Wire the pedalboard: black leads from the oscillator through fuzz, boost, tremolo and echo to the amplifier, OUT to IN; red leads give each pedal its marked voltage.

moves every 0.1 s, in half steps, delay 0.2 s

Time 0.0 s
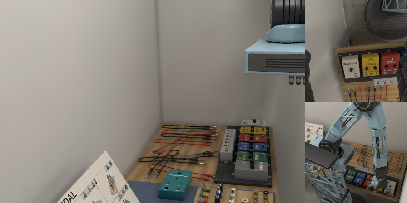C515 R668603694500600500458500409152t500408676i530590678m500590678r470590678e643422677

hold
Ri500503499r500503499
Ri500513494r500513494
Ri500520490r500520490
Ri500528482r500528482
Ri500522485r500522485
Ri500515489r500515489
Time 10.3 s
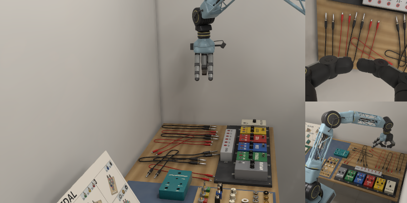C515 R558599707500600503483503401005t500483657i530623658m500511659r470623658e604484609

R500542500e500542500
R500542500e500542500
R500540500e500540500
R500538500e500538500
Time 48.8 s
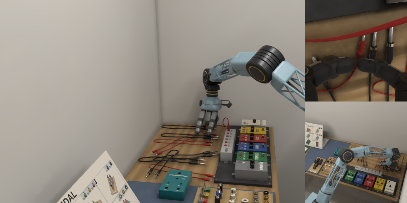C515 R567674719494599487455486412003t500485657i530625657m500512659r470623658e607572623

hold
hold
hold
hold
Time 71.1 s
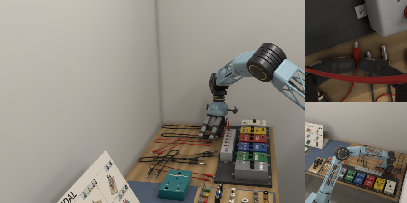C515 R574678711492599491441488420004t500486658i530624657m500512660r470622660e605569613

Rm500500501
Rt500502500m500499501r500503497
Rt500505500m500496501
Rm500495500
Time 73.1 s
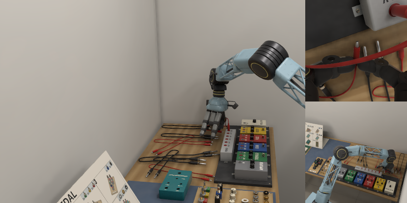C515 R573672711493599490441488421002t500486659i530600674m500512661r470603673e607566612

R491438469505490517500i500499500m500491496
R490454461506484526500t500505497i500497501
R486478456507482532500
R484496457506480534500
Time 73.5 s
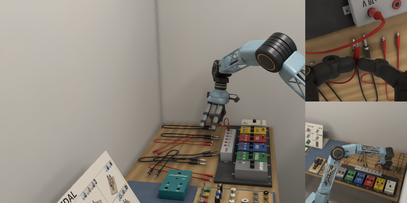C515 R572660706484598493446485417002t500487659i530598675m500512661r470603673e612559607

R487500458505480537500
R489508459503482538500
R494514459501484534500
R507526469499488524500
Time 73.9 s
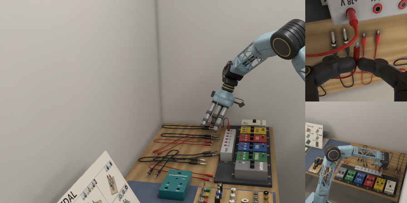C515 R568659696460591492464477410002t500487659i530595676m500512661r470603673e624547602

R518534482499494513500
R524526490
R523506493
R516496498
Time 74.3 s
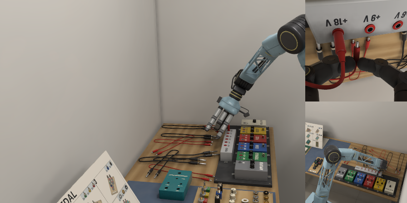C515 R570664690447584489474472407002t500487659i530595676m500512661r470603673e632542605

R511492500
R509490501
R509490501499498498500
R509492501497496488500
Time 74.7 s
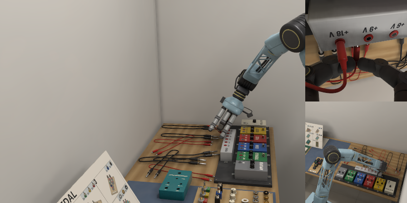C515 R573664690447584489474472407002t500487659i530595676m500512662r470603673e634541604

R506492500493494477500
R500494500490490465500
R498496501489488457500
R496498502488486451500
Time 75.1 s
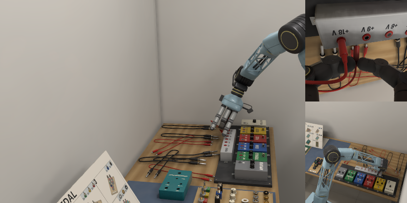C515 R575662690458589484475472407002t500487659i530595676m500512662r470603673e632542604

R496500502487486449500
R494502502486486450500
R496502500486486452500
R496500500486486452500
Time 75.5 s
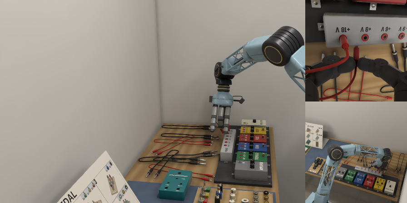C515 R575661690493596473474473407002t500487659i530595676m500512662r470603673e618553605

R496502500487486453500
R498504501490492472500
R500502500495498489500
hold
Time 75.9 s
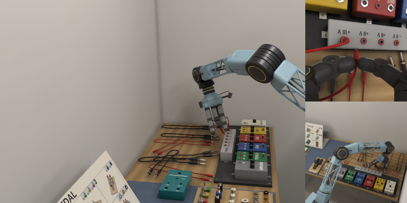C515 R575662690528590466475473407002t500487659i530595676m500512662r470603673e604569611

hold
hold
hold
R492484501504498505500t500509495i500504498m500486492r500507495
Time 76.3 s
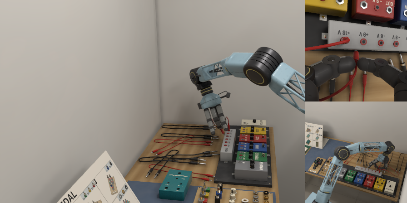C515 R575661690530589465474472407002t500487659i530595676m500512662r470603673e602572613

R486466504508496510500t500513491i500506497m500479486r500508495
R488434503514492518500t500516489i500503498m500475482r500507495
R498414505519488525500i500499500m500474482r500505497
R532416504523486529500i500497502r500501499e558414431
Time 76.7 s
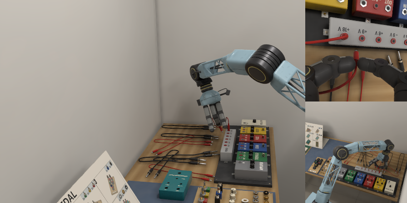C515 R573656691526592469477475406002t500487659i530599674m500512662r470606672e603570611

R566440503523484534500i500497502r500497502e555420412
R590468502520482533500t500517489r500498501e546436412
R600490502519482531500r500497502e544448428
R603504503517484530500e564442452
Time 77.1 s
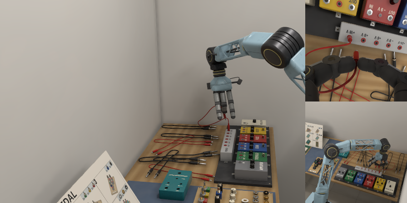C515 R582641692506599487493487401002t500487659i530596676m500512662r470607670e614553597

R598514502513484527500i500499500r500497502
R572536502510488518500r500499501
R538560502504494509500
R511560500502498504500r500501499
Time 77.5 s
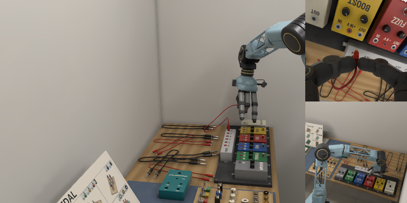C515 R603644692485599497507498400002t500487659i530595676m500512662r470605672e629540586

R503544501r500503498
R500522500
Rr500499500
Rr500499501
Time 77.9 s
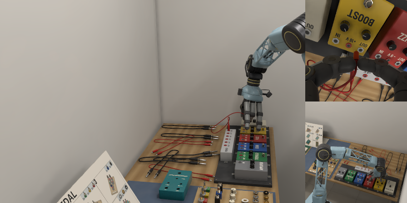C515 R606655692482598498508500400002t500487659i530594676m500512662r470606671e630539589

hold
Rr500497501
R500500504500500496500r500500499
R499502509503500492500r500500499
R498502510502500490500r500496502
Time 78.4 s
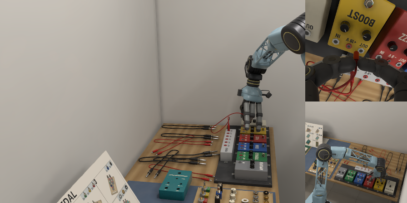C515 R605655693482598498508500400002t500487659i530594676m500512662r470605672e630540589

R499502509502500490500r500493504
R498502512502500490500
R498502512502500490500
R499506507501500493500
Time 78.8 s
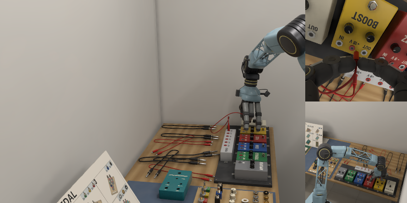C515 R605655695489599500508501400002t500487659i530594676m500512662r470601673e626542589

R499510503
R498510501
R496510502
R496510500
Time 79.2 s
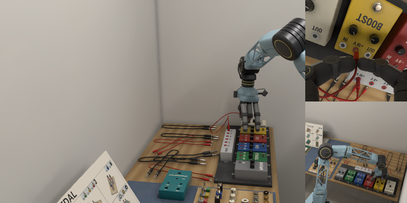C515 R605656696494600501509502400002t500487659i530594676m500512662r470598675e622545589

R498508501
R500508500
R500512500
R502516499
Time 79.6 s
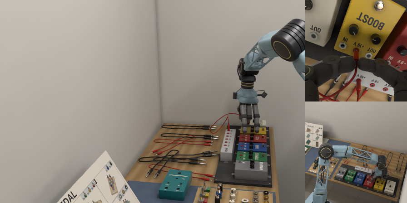C515 R605658696493600501508502400002t500487659i530594676m500512662r470598675e621546589

R502518499
R500500500
hold
hold
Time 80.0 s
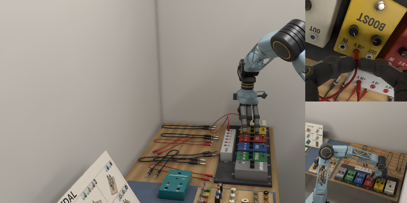C515 R605660696493600501508502400002t500487659i530594676m500512661r470598675e621546590

hold
hold
hold
R502502499t500520485m500469477r500499500
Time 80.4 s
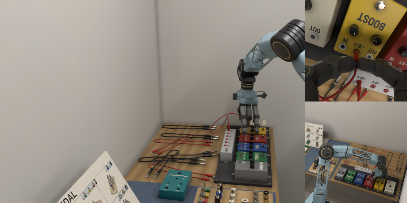C515 R604659697493600501508502400002t500487660i530594676m500512662r470598675e621546590

R502510499t500522483m500467474
R500520500497500499500r500498500
R499526498r500498501
R499526498497500499500t500522484
hold
